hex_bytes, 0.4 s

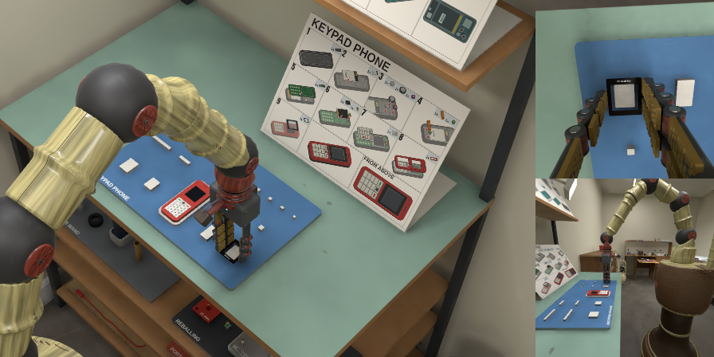R -19 1462 1060, 0 100 0, -73 0 69, 40. Camera 1502, 3 76 65, 100 -3 0

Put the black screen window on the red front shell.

7789F3704800800800B91
